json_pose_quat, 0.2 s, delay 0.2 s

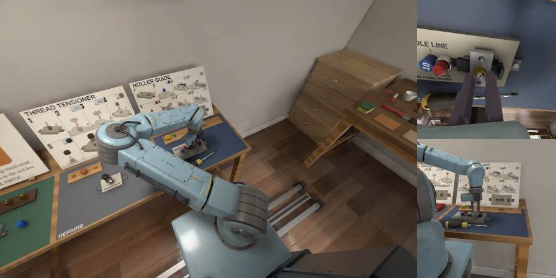R 489 -38 56, 3 -1 -100, 34 -94 2, 17. Camera 6 149 712, 55 -30 -78, -48 -88 0
{"arm": {"position": [0.489, -0.038, 0.056], "rotation": [0.006, 0.985, 0.174, 0.016], "gripper": 0.017}}

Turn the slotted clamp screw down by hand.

{"arm": {"position": [0.492, -0.033, 0.055], "rotation": [0.011, 0.831, 0.557, 0.011]}}
